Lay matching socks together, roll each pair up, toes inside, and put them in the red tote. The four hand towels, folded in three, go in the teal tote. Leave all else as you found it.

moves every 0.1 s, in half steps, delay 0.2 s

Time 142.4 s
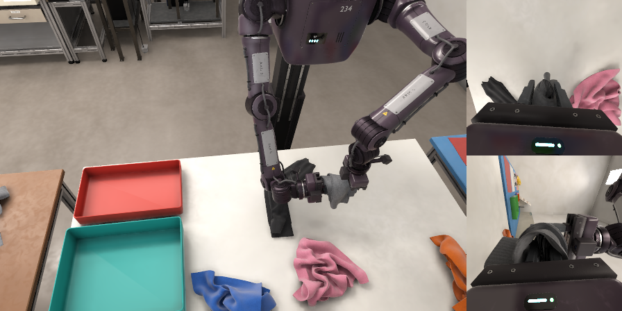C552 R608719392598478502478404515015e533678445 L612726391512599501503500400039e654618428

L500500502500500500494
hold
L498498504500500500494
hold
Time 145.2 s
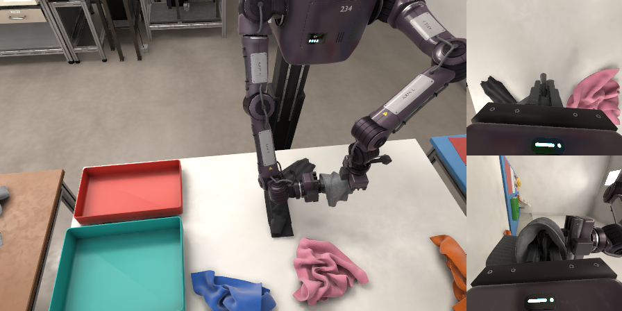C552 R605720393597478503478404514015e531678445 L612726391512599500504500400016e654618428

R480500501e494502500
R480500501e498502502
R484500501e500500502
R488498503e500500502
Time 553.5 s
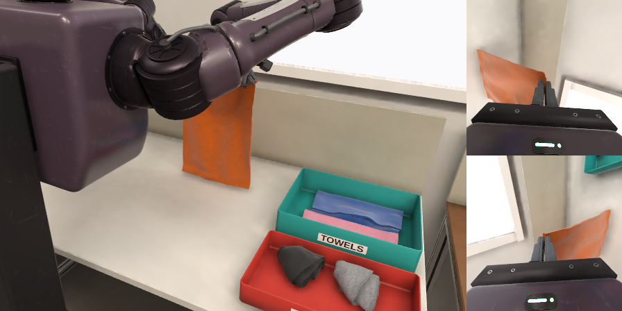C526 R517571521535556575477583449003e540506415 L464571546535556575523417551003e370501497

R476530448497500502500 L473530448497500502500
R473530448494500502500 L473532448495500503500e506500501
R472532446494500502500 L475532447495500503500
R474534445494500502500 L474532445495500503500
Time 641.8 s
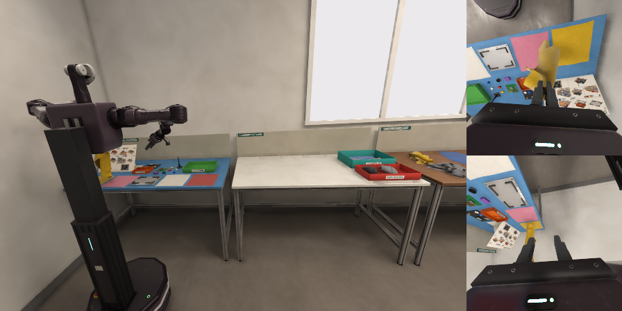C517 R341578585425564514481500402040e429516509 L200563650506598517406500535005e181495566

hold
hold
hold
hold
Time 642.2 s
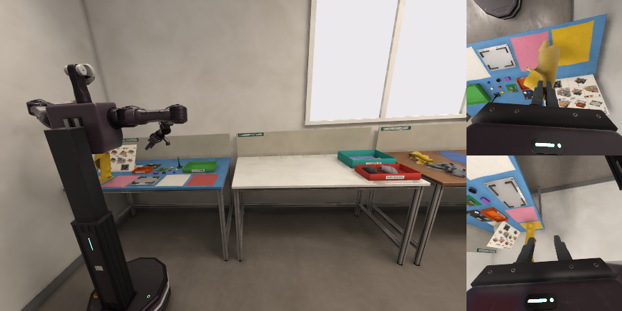C517 R341578585425564514481500402040e429516509 L200563650506598517406500535005e181495566

hold
hold
hold
hold
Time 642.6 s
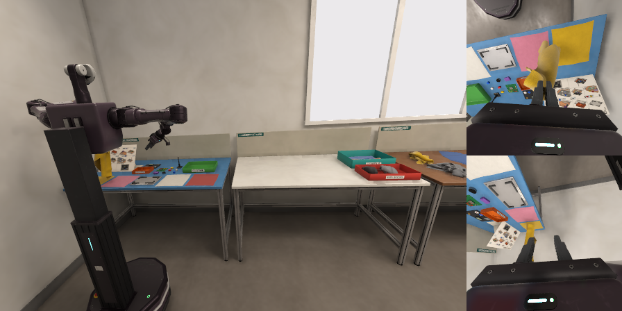C517 R341578585425564514481500402040e429516509 L200563650506598517406500535005e181495566

hold
hold
hold
hold
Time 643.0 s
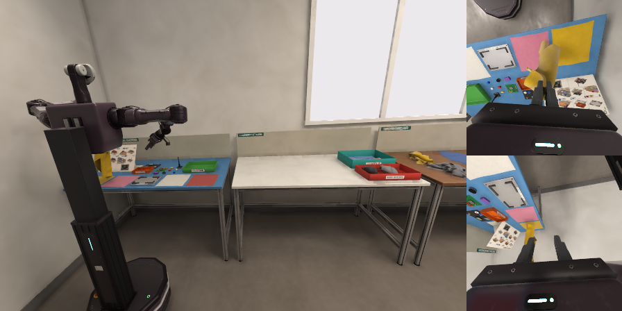C517 R341578585425564514481500402040e429516509 L200563650506598517406500535005e181495566

hold
hold
hold
hold
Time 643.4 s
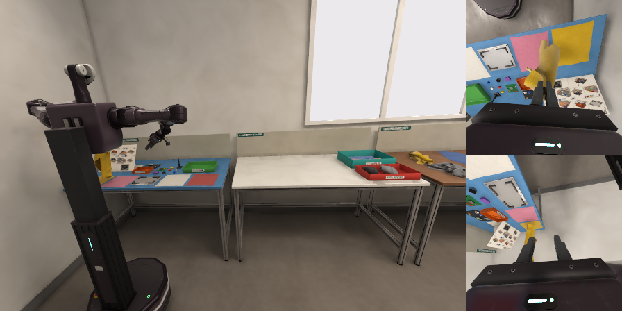C517 R341578585425564514481500402040e429516509 L200563650506598517406500535005e181495566

R504504499501502502500 L515492500
R507510504501504504500 L532486502502502499500
R513516509501506504500 L551480504502504499500
R518518512502508506500 L564474507502506499500e526470520
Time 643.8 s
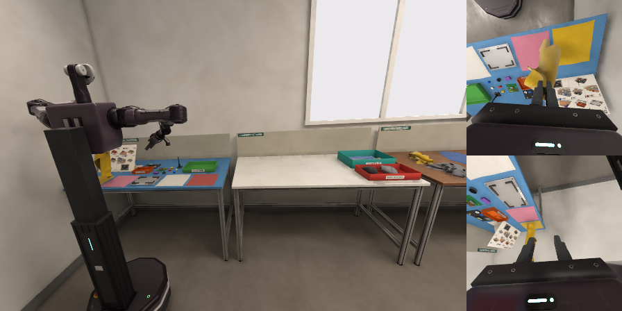C517 R341579586424564515480500402040e429516509 L202563651506598517406500535005e182495567

R518520514502510508500 L571474507502506499500e528466519
R516522514502510508500 L571476503503504497500e524478520
R511522511502510506500 L568482499503504497500
R506520513504510505500 L568488499503506497500
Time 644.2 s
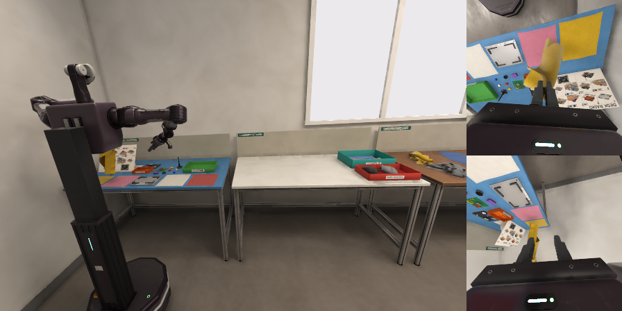C517 R345584589422559521473500404040e429516508 L218557653507598518408500538005e187489570

R502520514504510505500 L568492498e527486522
R499522513502510506500 L567494496500504500500e532474518
R502522514504510505500 L569494493500504500500e532476518
R504522513503510503500 L571494493502504499500e531486520
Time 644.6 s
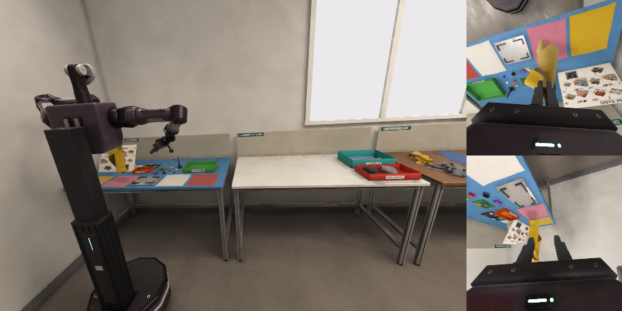C517 R346588593422556527467500406040e429516509 L231556653509598519409500540005e190487573

R501520512503510503500 L571496493502504499500e531492522
R499520513504508505500 L569496493501504498500e534492524
R499522513504508505500 L569496493501504498500
R501522512501510504500 L568496491502504499500
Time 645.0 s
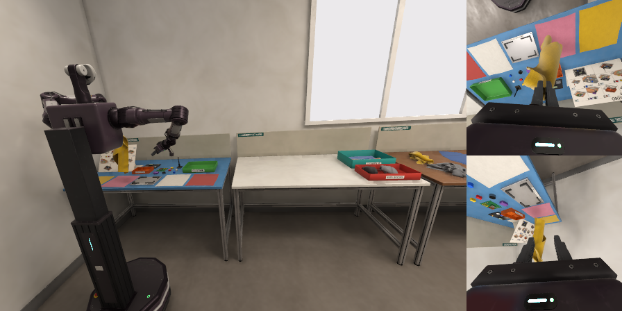C517 R346594596422553534461501408040e429517511 L247555652509598520410500543005e196483577

R501522512501510504500 L568496491502504499500
R502522514503510503500 L569496493501504498500
R499522513504510505500 L569498493499504498500
R501522512504510505500 L568498491500504500500e550490523
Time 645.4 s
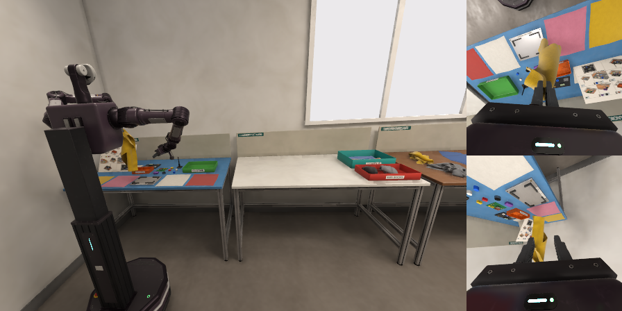C517 R347599600423549541453501411040e429519516 L265554651510597520411500545005e206482583

R501522512503510503500 L570498491502504499500e549490519
R501522512503510503500 L570496491501504498500e549494519
R499520511504510505500 L570496491501504498500
R499520511503510503500 L570496491502504499500
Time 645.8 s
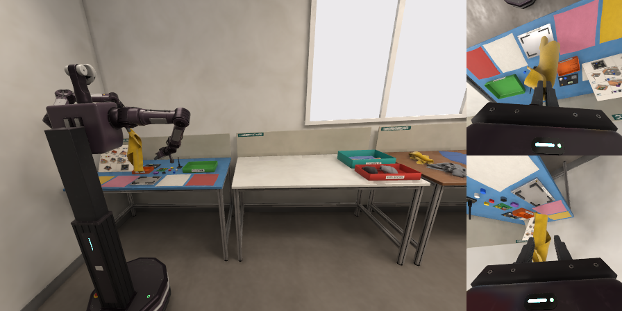C517 R348604603424546547448501415040e429521519 L279554650511597520412500547005e213480587

R499522511501510504500 L568498489502504499500
R499522511503510503500 L568498489501504498500
R498518509503508503500 L556498491501504498500
R499512504 L538498494
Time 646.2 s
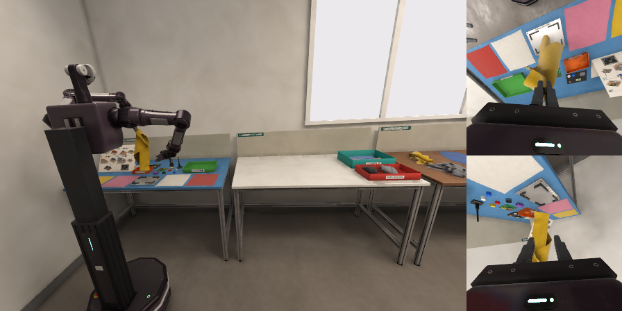C517 R348609606427542553442500419040e429524523 L295554649512597521413500550005e224479591

R498504501501502502500 L517498495
L501498496500502500500
hold
hold
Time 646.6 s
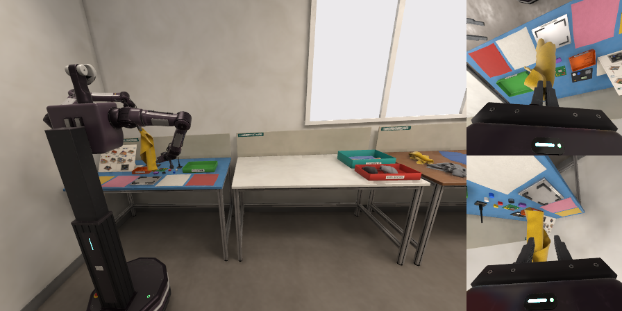C517 R348612607427540556439500421040e428527526 L303554648513597521414500551005e231480592

hold
R499500498
hold
hold
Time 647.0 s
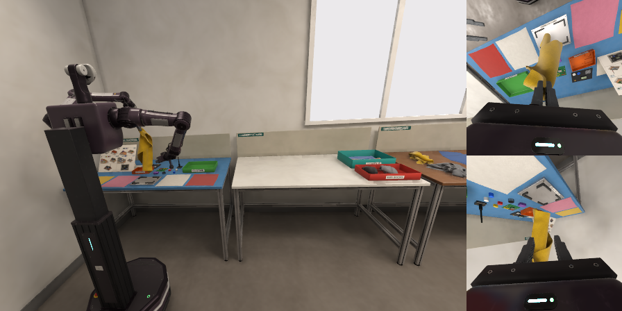C517 R348611607427540556439500421040e428527526 L302554648512597521414500551005e231480592

hold
hold
hold
hold
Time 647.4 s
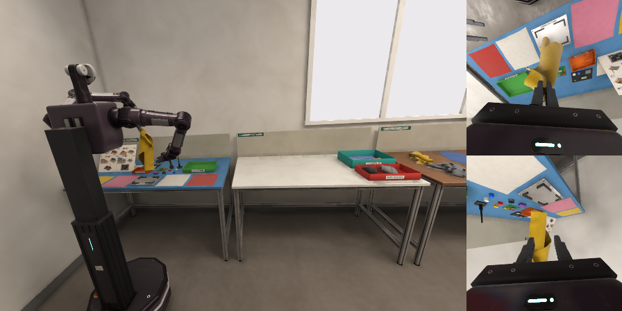C517 R348612607427540556439500421040e428527526 L302554648512597521414500551005e231480592

B500499500
B500496500
B501493500
B501489500
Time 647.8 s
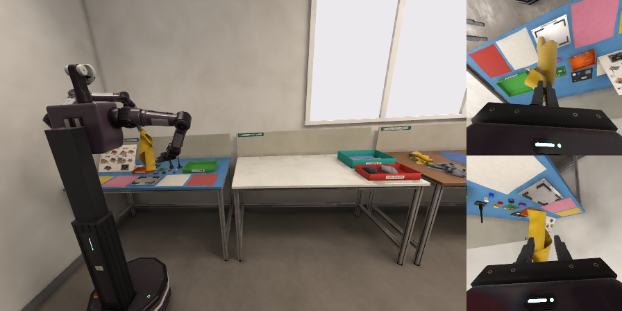C517 R348612607427540556439500421040e429527526 L302554648513597521414500551005e232480592

B501486500
B501482500
B502479500
B502476500
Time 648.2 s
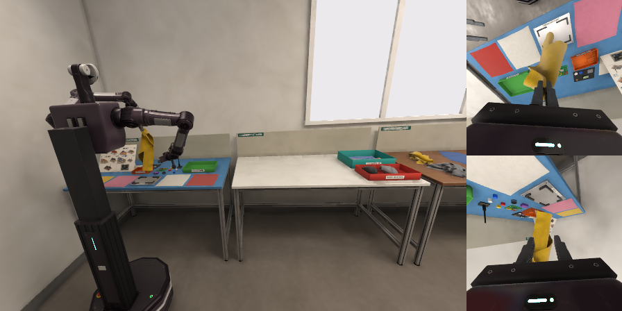C517 R353612607427540556439500421040e433527526 L307554648513597521414500551005e236480592

B502473500
B502470500
B502467500
B503464499
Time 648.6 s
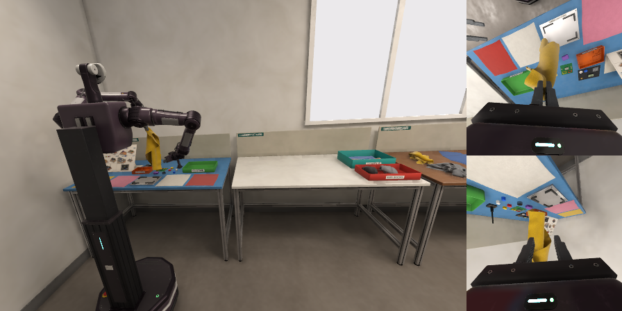C517 R365612607427540556439500421040e444527526 L319554648512597521414500551005e246480592

B503461499
B503458500
B503456500
B504453500
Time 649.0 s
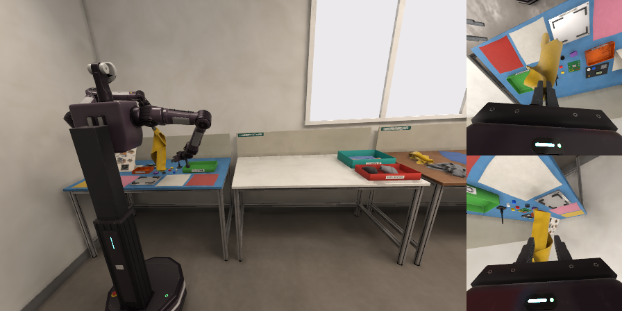C517 R381612607427540556439500421040e459527525 L335554648513597521414500551005e262480592

B504451500
B504449500
B503448499
B504446500
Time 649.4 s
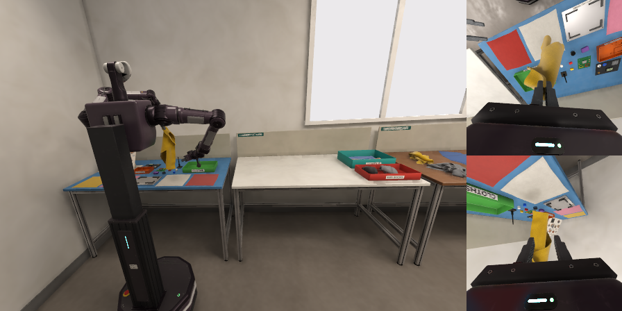C517 R402612607427540556439500421040e480527525 L357554648512597521414500551005e283480592

B504444500
B504442500
B504442500
B505441500
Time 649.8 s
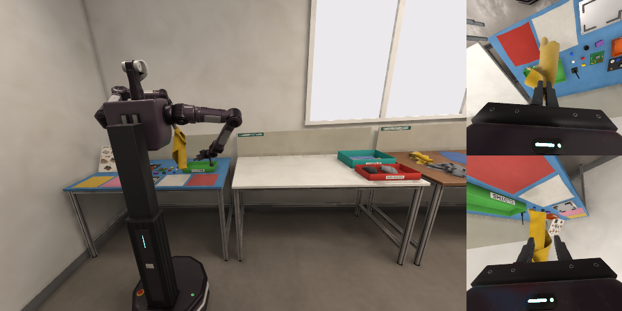C517 R427612606427540556439500421040e504527525 L381554648513597521414500551005e307480592

B505440499
B504439499
B504439500
B505439500
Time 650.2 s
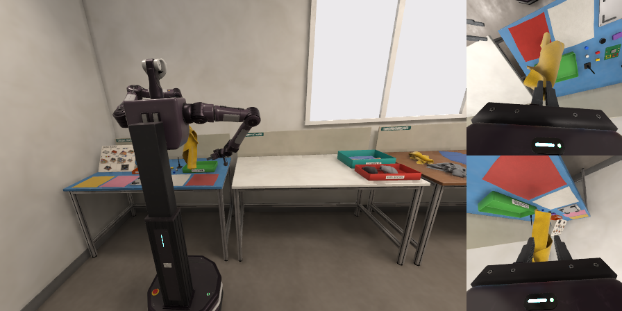C517 R454612606428540556439500421040e530527525 L408554648512597521414500551005e333480592

B505439500
B504440500
B504440500
B505440499
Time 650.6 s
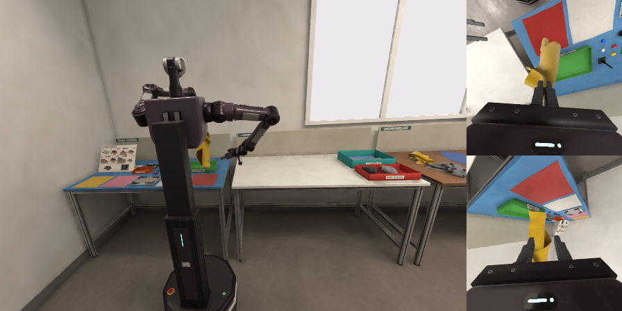C517 R481612606428540556439500421040e557527524 L435554647512597521414500551005e360480592

B505441500
B504443500
B504444500
B504445499
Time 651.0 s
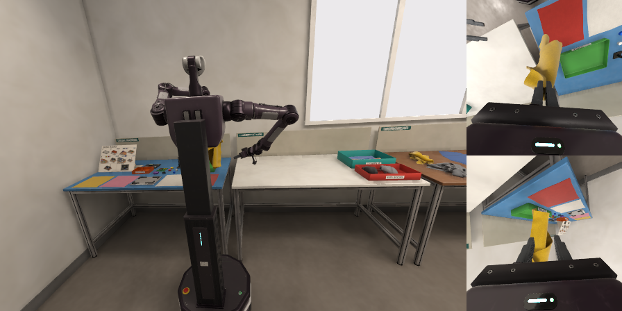C517 R510612606428540556439500421040e590527524 L465554647512597521414500551005e393480591

B504446500
B504449500
B504451500
L495500497 B503453499
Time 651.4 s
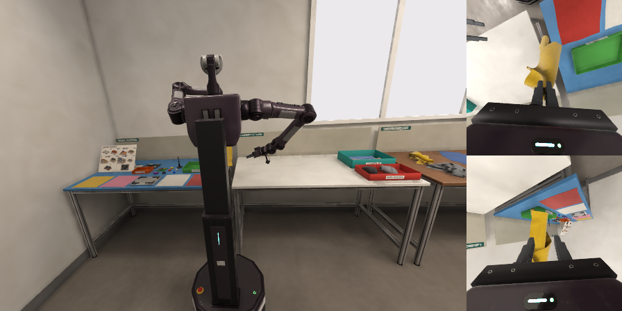C517 R531612605428540556439500421040e609527523 L486554647512597521414500551005e411480591

B503455500
B503457500
B503460500
B503463500
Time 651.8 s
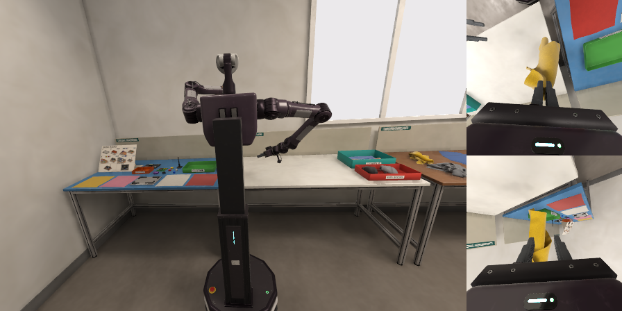C517 R552612605428540556439500421040e630527523 L506554646512597521414500552005e432480591

B503466500
B503468500
B502471500
B502475500
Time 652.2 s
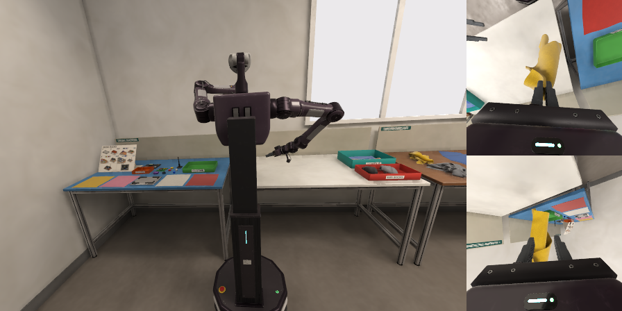C517 R568612605428540556439500421040e646527523 L523554646512597521414500552005e449480591

B501478500
B501481500
B501485500
B501489500
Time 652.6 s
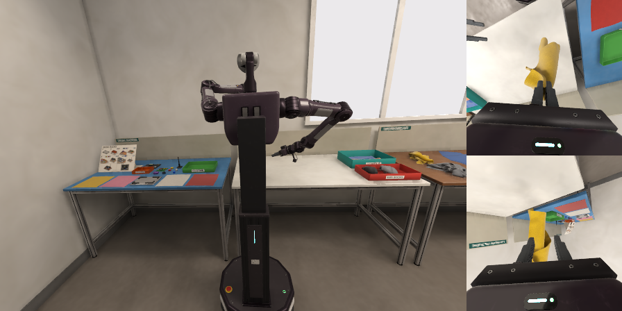C517 R579612605428540556439500421040e658527523 L534554646512597521414500552005e461480591

B501492500
B501495500
B500497500
B502496500
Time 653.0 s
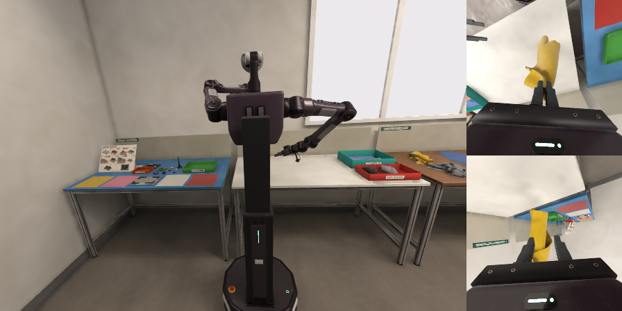C517 R584612605428540556439500421040e663527523 L538554646513597521414500552005e466480590

B505492500
B508486500
B510480500
B513474500
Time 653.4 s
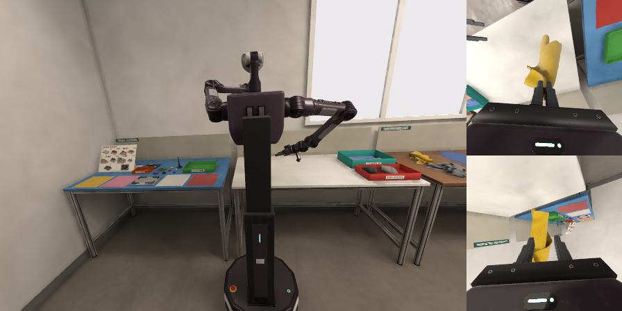C517 R586611605428540556439500421040e666527524 L540554647513597521414500552005e469480591

B516469500
B519465500
B521461500
B523457500
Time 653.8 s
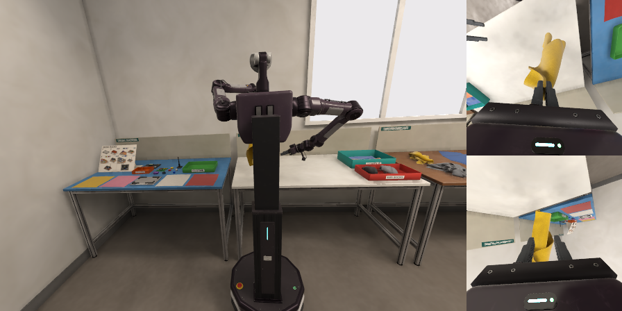C517 R599612611428540556439500421040e677527528 L553554652513597521414500552005e480480596

B525454500
B527450500
B528447499
B529445500
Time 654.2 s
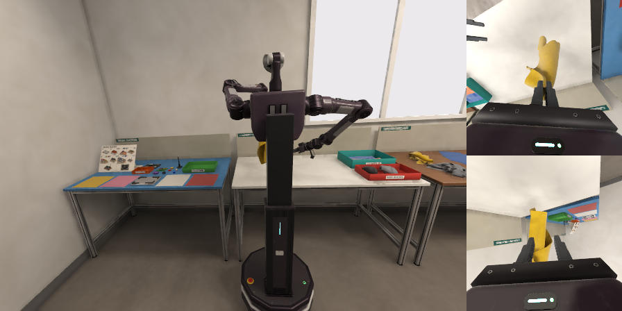C517 R619612620428540556439500421040e696527537 L573554661513597521414500552005e500480604

B530444500
B531443500
B532442500
B532442500
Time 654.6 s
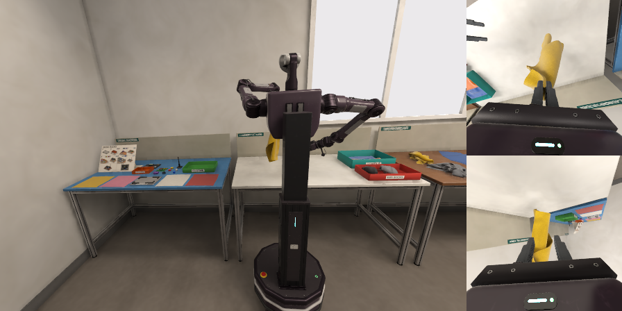C517 R645612631428540556439500421040e722527547 L600554672512597521414500552005e525480615

B531442500
B530443500
B530444500
B529447500
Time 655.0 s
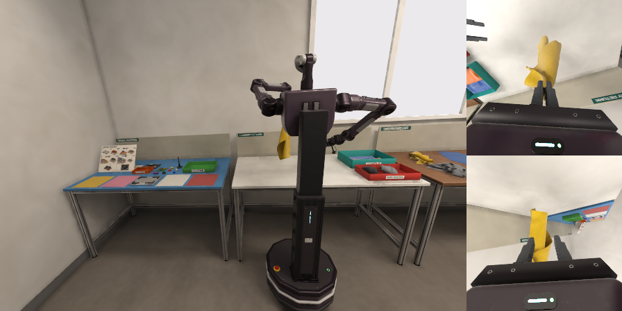C517 R672612642428540556439500421040e748527559 L626554684513597521414500552005e551480627

B527449500
B525452500
B524455500
B522459500
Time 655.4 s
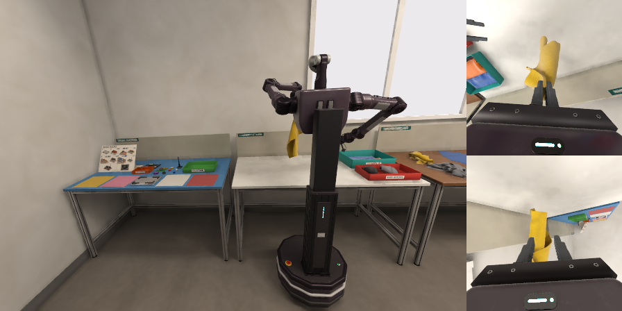C517 R699612654428540556439500421040e779527572 L653554695512597521414500552005e582480640

B520463500
B517468500
B514473500
B512478500
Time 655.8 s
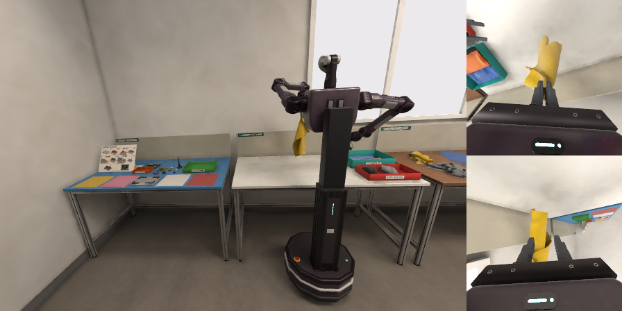C517 R715612661428540556439500421040e793527578 L669554702512597521414500552005e595480646

B509483500
B506489500
B503494500
hold
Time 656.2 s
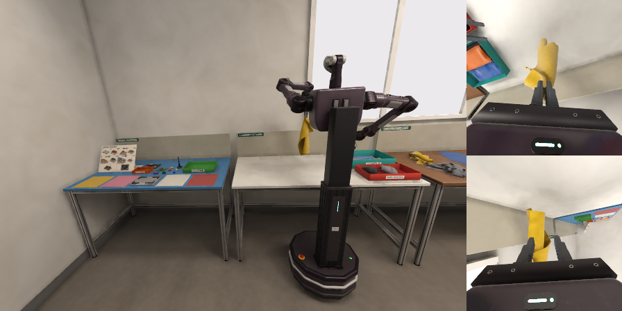C517 R724612664428540556439500421040e803527582 L679554706512597521414500552005e606480650

hold
hold
hold
hold
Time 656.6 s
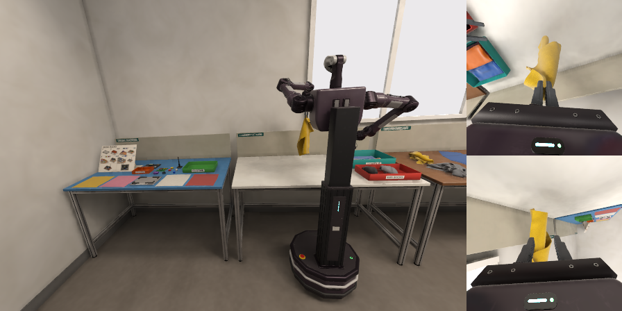C517 R725612665428540556439500421040e805527583 L679554706513597521414500552005e607480651

hold
hold
hold
hold
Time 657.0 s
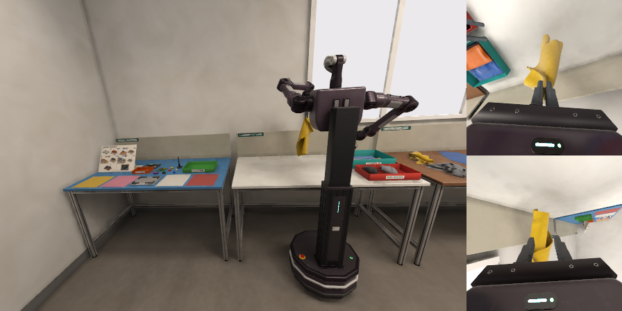C517 R725612665428540556439500421040e805527583 L680554706512597521414500552005e608480651

hold
hold
hold
hold
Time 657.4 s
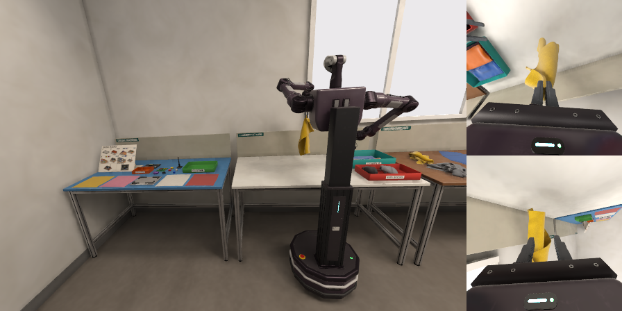C517 R725612665428540556439500421040e805527583 L679554706513597521414500552005e608480651

hold
hold
hold
hold
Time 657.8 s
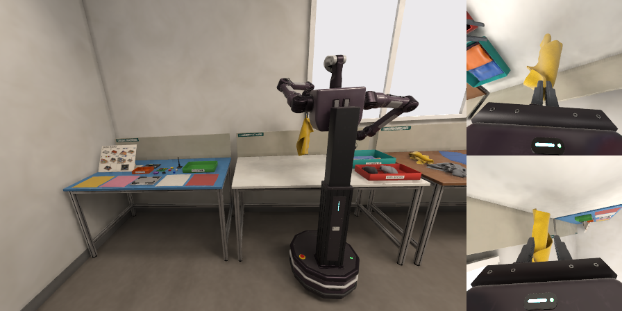C517 R725612665428540556439500421040e805527583 L679554706513597521414500552005e608480651

hold
hold
hold
hold
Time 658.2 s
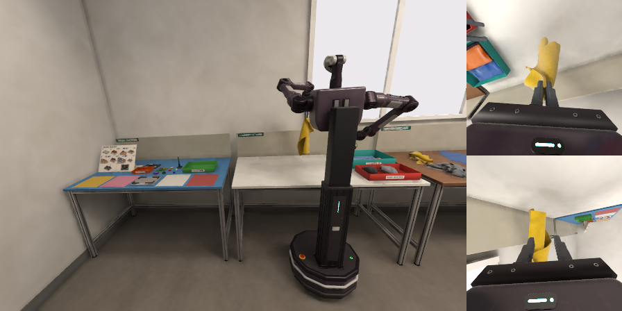C517 R725612665428540556439500421040e805527583 L679554706513597521414500552005e608480651

hold
hold
hold
hold
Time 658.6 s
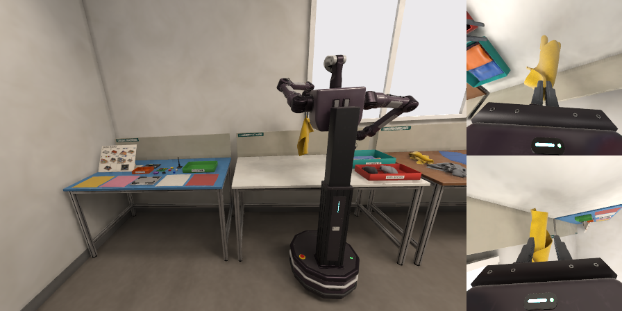C517 R725612665428540556439500421040e805527583 L679554706513597521414500552005e608480651

hold
hold
hold
hold
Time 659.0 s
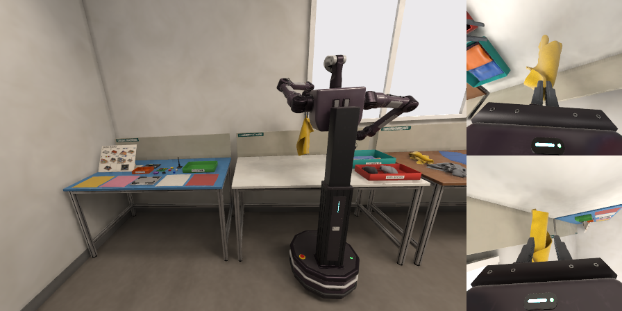C517 R725612665428540556439500421040e805527583 L679554706513597521414500552005e608480651

hold
hold
hold
hold
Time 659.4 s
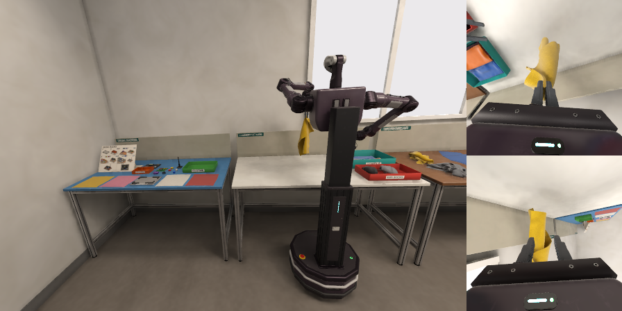C517 R725612665428540556439500421040e805527583 L679554706513597521414500552005e608480651

hold
hold
hold
hold
